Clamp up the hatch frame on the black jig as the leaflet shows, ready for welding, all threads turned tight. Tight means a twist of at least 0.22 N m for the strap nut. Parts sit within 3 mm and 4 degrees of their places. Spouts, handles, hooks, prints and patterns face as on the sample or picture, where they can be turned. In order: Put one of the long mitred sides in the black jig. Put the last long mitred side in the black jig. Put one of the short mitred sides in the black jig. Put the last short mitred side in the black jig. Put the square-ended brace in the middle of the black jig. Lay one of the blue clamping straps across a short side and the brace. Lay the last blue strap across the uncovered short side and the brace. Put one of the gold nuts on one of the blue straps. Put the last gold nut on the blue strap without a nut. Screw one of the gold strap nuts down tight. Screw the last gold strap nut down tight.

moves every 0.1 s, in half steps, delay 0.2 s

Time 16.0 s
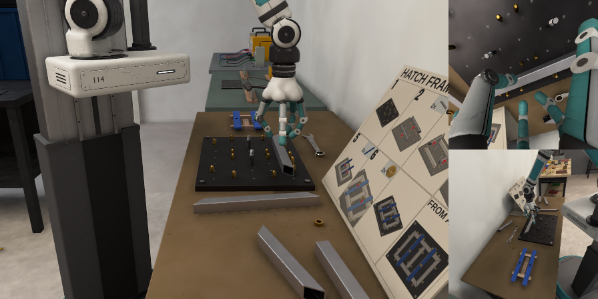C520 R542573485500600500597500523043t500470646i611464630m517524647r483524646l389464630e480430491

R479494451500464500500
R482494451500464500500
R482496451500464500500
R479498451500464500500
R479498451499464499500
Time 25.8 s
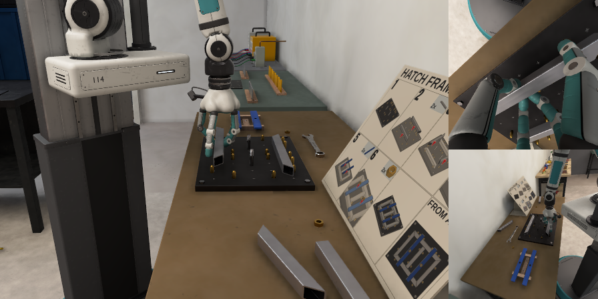C520 R502583493500600500600500499019t500480646i588472645m510514645r491514645l412471645e470422494

R497514500
R494506500
R492500500
R492498500
hold
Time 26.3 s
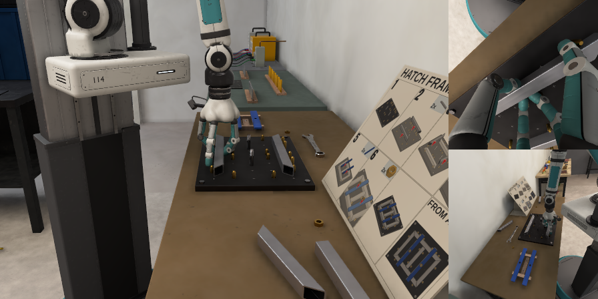C520 R502588493500600500600500499019t500480645i588472645m510514645r491514645l412471645e476427494

hold
Rt500525483m502481491r497481492
R494496500t500509495m500494498r500495498
R494494500t500499500m501500500r499500500
R494492500m501500500r499500500
R494490500t500499500m501500500r499500500
R494488500m501499499r499499499
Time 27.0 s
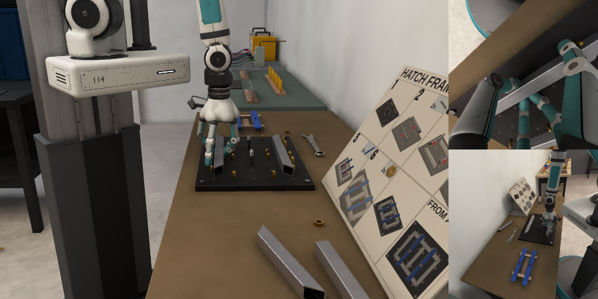C520 R502588493500600500600500499023t500479646i588472645m510516646r490516646l412471645e476427494

R494478500t500497500i503499499m503501499r497502499l497499499
R497466500t500493500i510497495m506506499r494505499l490497495
R506452495i513496493m507508499r493507500l487496493
R515442483500498500500t500496501i513496492m505506501r495506502l487496492
R513448452500494500500i512496492m502503501l488496492
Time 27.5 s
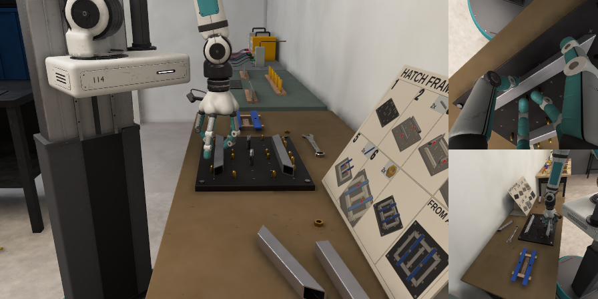C520 R501582493500600500600500500034t500474646i594470642m514520645r486520645l406470642e471423494

R507464425500492500500t500499501i510496493l490496493
R511478407500492500500t500499500i508497493l492497493
R522488397500492500500
R525496395499490501500i503499497l497499497
R525500395497490500500
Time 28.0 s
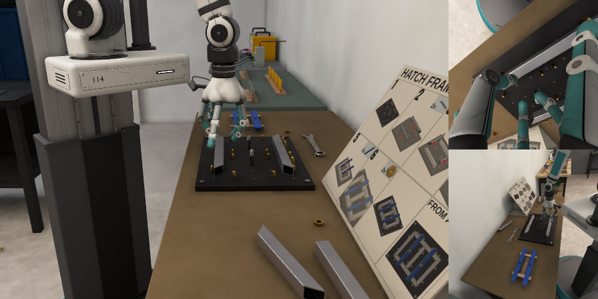C520 R505572475500600500600500505044t500471647i610464632m518524646r482524647l390464632e460418488

R523500393497490500500
R523498393499490499500
R523498396499490499500i503499497l497499497
R523500396497490500500
R523500396499490501500
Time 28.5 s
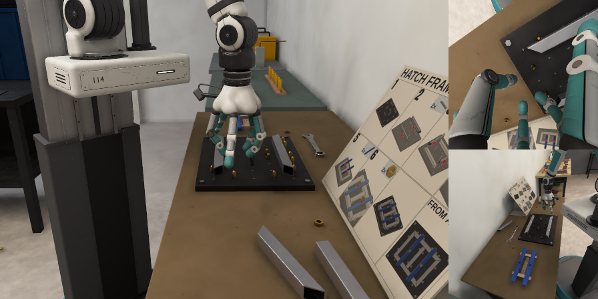C520 R513571446501600501599499515044t500470647i611464631m518524646r482524647l389464631e464422474

R523498396500490500500
R523498396499492499500
R522498397497492500500
R522498397497490500500
R523498396499490499500
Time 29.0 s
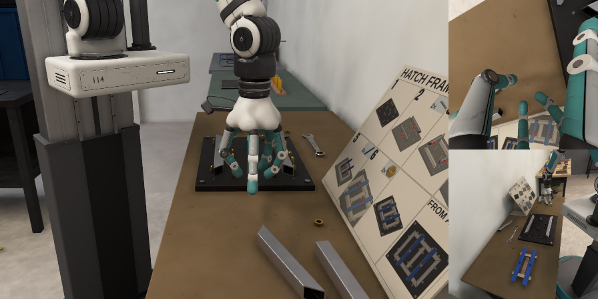C520 R520572417500600500597500524044t500470647i612464630m518524646r482524647l388464630e468430460

R523500396499490499500
R523500396500492500500
R522504403500492500500
R520508413499492499500
R512512437497494500500
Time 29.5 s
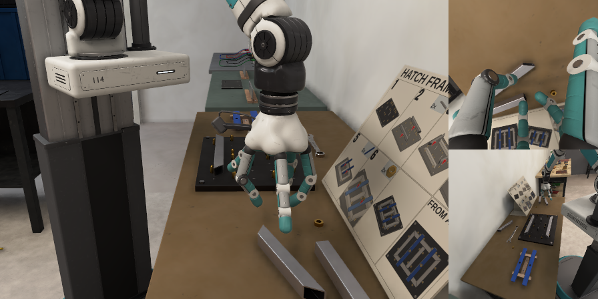C520 R527572389500600501595500533044t500470647i612464630m518524646r482524647l388464630e472443447

R507512463
R500508486499498499500
hold
hold
R499498501
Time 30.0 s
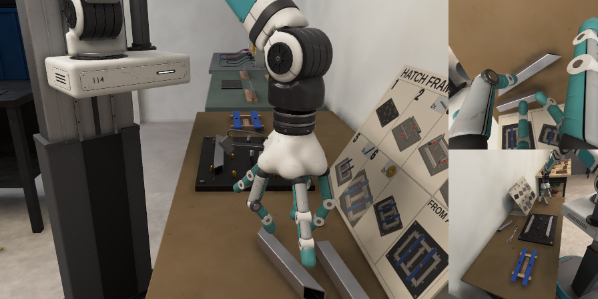C520 R529575377500600500593500537044t500470647i612464630m518524646r482524647l388464630e474453439

R499500501
R499512501
R497528503
R497550503
R499564501
R497556500
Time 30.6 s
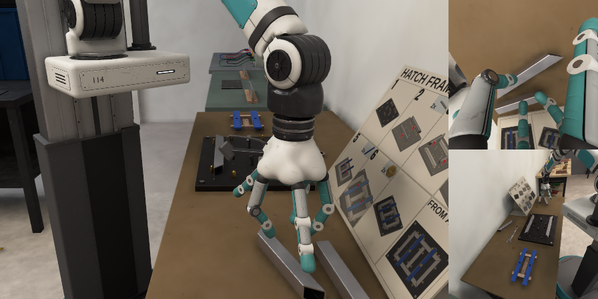C520 R529578377500600500593500537044t500470647i612464630m518524646r482524647l388464630e475455438

R497534500
R496514501
hold
hold
hold
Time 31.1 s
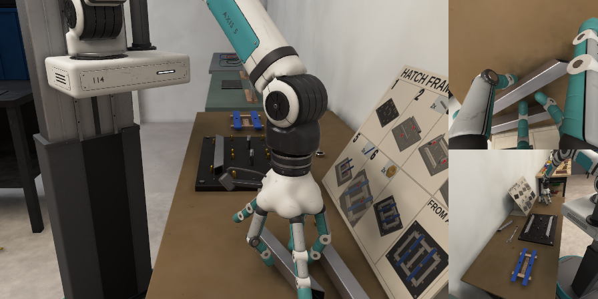C520 R529591377500600500593500537044t500470647i612464630m518524646r482524647l388464630e477462435

R499500501t500504500i501500499m498498500r503497500l499500499
R499504501t500507500m496495500r505494500
Rt500510500m494492500r506491500
R497502500t500511500m494491500r507490499
Rt500505500m494492500r504495499
Rt500501499m500499499r501498499
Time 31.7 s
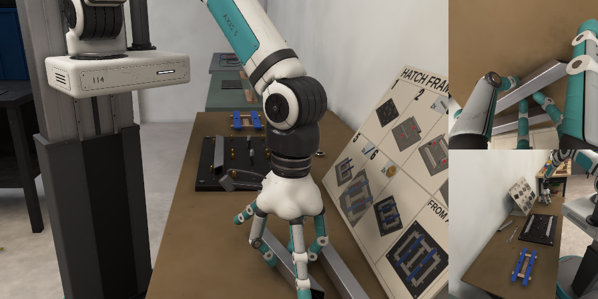C520 R530591377500600500593500537032t500477647i611464631m514520647r486520647l389464631e477462435

Rt500513492i501500499m494491494r506489494l499500499
Rt500525484i498500502m489483487r512481487l502500502
Rt500532476i495501504m485477481r516475480l505501504
R497494500i494502505m487477483l506502505
R497484500t500531477i494502505m490477484r512475482l506502505
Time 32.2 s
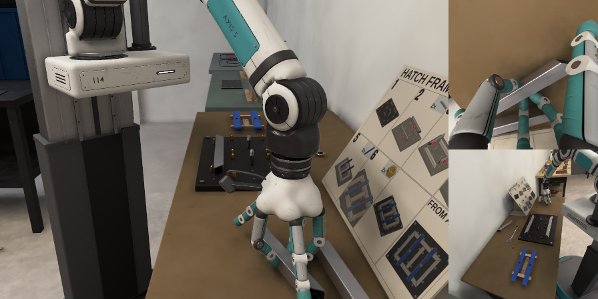C520 R529592377500600500593500537021t500481646i609465632m509516646r490516647l391465633e478463435

R497470500i494502505m491477485r510475483l506502505
R499446501
R498426507
R498424530500492500500m492476485r509474483
R495434556500484500500
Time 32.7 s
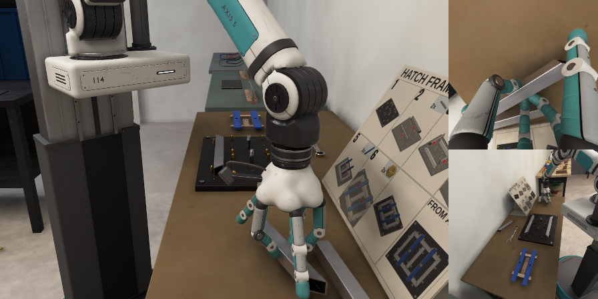C520 R529586377500600500593500537019t500482646i601467639m507515644r493516645l399467639e476459437

R493452583500480500500
R493470600500476500500m493476485r508473483
R491486607501476501500
R492494609501476501500
R492496609501474499500m494476485r507473482
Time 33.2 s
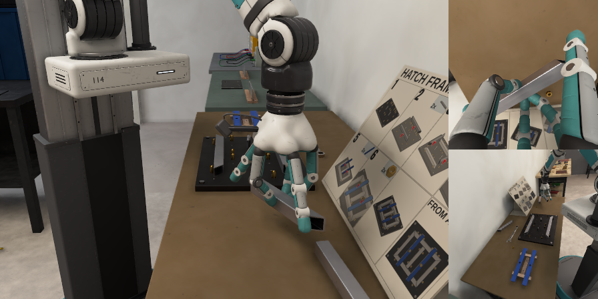C520 R529571394500600499587500550019t500482646i600467640m508515645r493515645l400467640e473442448

R492496609501474499500
R492496609500476500500m495476485r506473483
R492498609500476500500
R492496609503476500500
R492496609503474500500m496476486r505473483
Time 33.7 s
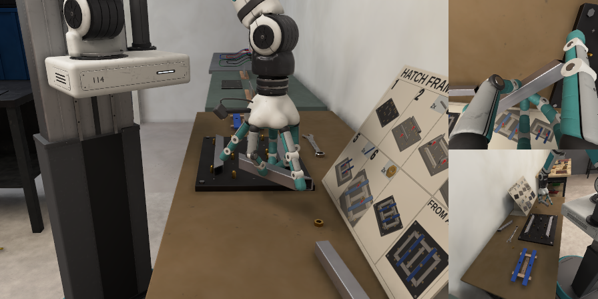C520 R527571424500600499573500569019t500482646i600467640m508515645r493515645l400467640e472431463

R492496609500474500500
R491498610500476500500
R492496609503476500500m497475486r504472483
R492496609503476500500
R492498609500474500500m498475487r503472484
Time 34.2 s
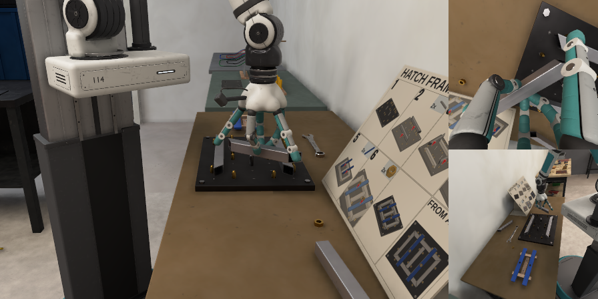C520 R526571454500600499554501584019t500481646i600467640m508515645r492515646l400467640e470425477

R492498609500474500500
R492496609503476500500
R492496609503476500500
R492496609501474499500m499475487r502472484
R492498609501474499500
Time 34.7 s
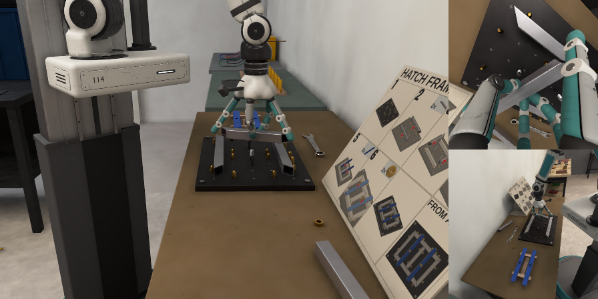C520 R524571485500600499533500594019t500481646i600467640m508515645r492515646l400467640e469422491

R495502609501476501500t500532476m500475487r501472484
R495510606501476501500
R496522595501478499500
R495532576501482499500m501475487r500472484
R496534545503490500500
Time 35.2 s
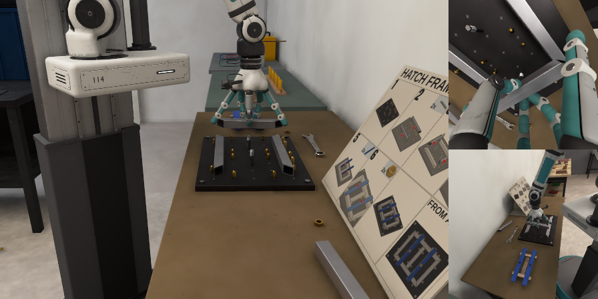C520 R523572514500600499510501600019t500481646i600467640m508514645r492514646l400467640e470423505

R498526518503496500500
R499512501m502475488
R499502499
Rm503475488r499472485
hold
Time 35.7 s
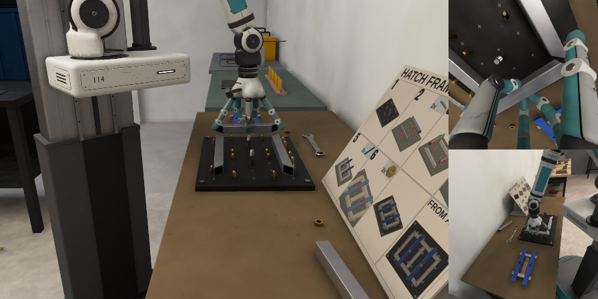C520 R522580526500600500500500600019t500481646i600467640m508514645r491514646l400467640e475428511

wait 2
Rm504475488r498472485
hold
R499498499
Rm505475488r497472485
R499496499
R499496499
Ri506498495m506475488r496472485l494498495
hold
Ri506498495l494498495
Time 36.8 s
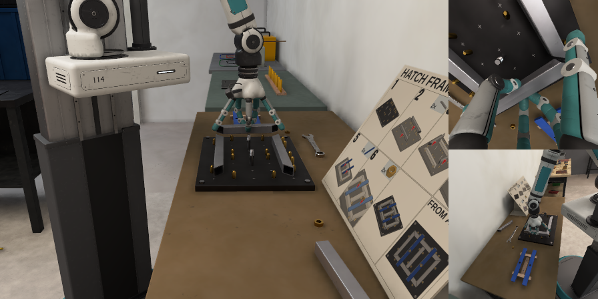C520 R523580526500600501501499600019t500481646i600467640m509514645r491514646l400467640e475428511

Ri506498494l494498494
Ri506498494l494498494
hold
Rm505475488
hold
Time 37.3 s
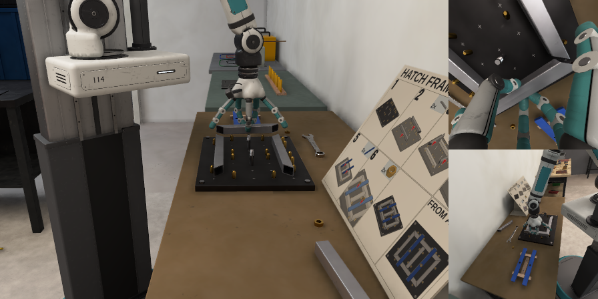C520 R523580526500600501501499600019t500481646i609464632m509514645r491514645l391464632e475428511

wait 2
R497502500
R496506501
R497510500
R499508499
R499504496
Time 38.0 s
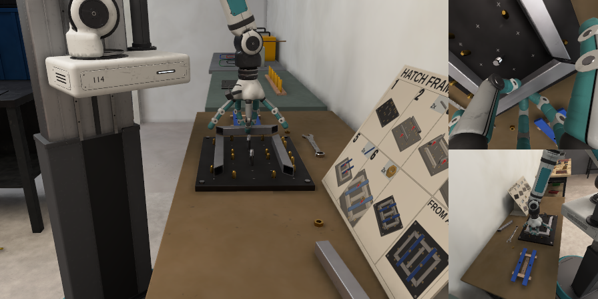C520 R522581526500600501501499600019t500481646i611464630m509514645r491514645l389464630e476428512

R497502494
R497504497
R499508499
R497514500
R497516500
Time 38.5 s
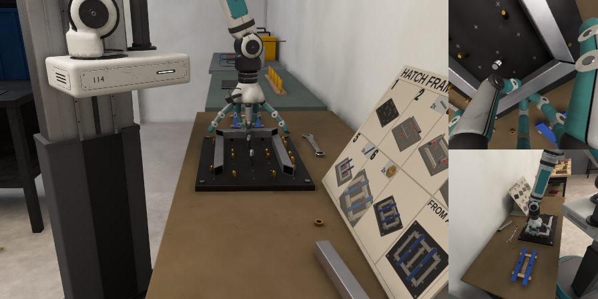C520 R522584525500600501501499600019t500481646i611464630m509514645r491514645l389464630e478430512

R500514500
R499510499
R497504500
hold
hold
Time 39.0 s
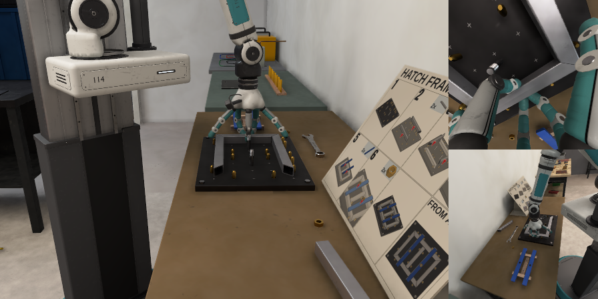C520 R522588525500600501501499600019t500481646i611464630m509514645r491514646l389464630e481433513

hold
R499498499
R501498499
hold
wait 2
Rt500518490m498489495r502486493
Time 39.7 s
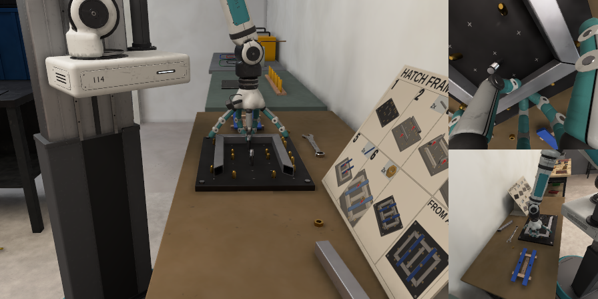C520 R523588525500600500501500600019t500481646i611464630m509514645r491514646l389464630e481433513

Rt500501500m500499500r500499500
R497496500t500499500m501500500r499500500
R497494500m502500500r499500500
R499492499t500500499r499500499
R499488499t500500499m501500499r499500499
R499478499t500496499m504504499r496504499
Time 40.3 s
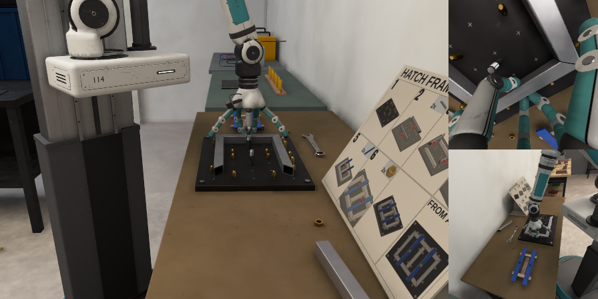C520 R523587525500600500501500600023t500477647i611464630m510516646r491516646l389464630e481432513

R499468499t500492499i501500500m507508500r492509500l499500500
R503454497500498500500m507508501r493508501
R513444496500494500500t500497500i501500500l499500500
R538450491500484500500t500500501m502502501
R563464485500472500500
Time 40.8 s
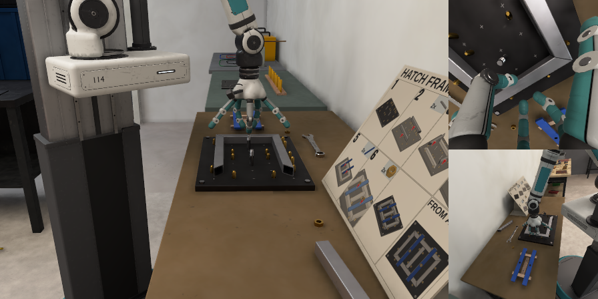C520 R524579525501600501499499600041t500470646i613464629m516523646r484523646l387464629e476428511

R578480481499466501500
R586488480500464500500
R587494479500464500500
R586496477499464499500
R586498477499464499500
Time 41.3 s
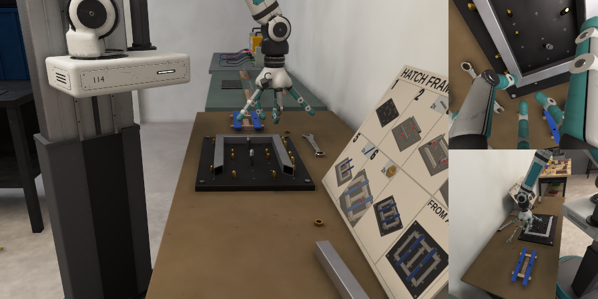C520 R543572521500600501471499596043t500471647i613464629m517524646r483524646l387464629e478429508

R586498480501464499500
R586498480501466499500
R587498479500466497500
R587498479499464499500
R586498480499464499500
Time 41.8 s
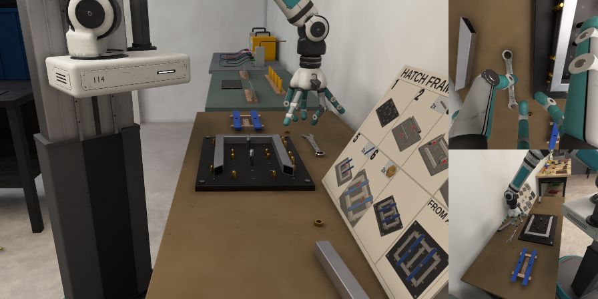C520 R567572515500600501441499581043t500471647i613464629m517524646r483524646l387464629e490440505

R586500480501464499500
R583500480501464499500
R578504481500466497500
R571508482500470497500
R551512488499480499500
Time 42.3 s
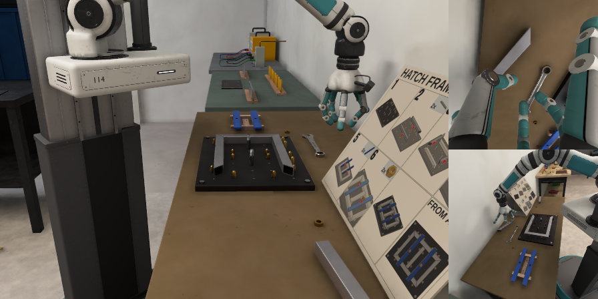C520 R592572509499600501417499556043t500471647i613464629m517524646r483524646l387464629e502457502

R530512494499490499500
R510506499500496497500
Rl501498500
R500496500l498496497
R500496500500502500500l499496498
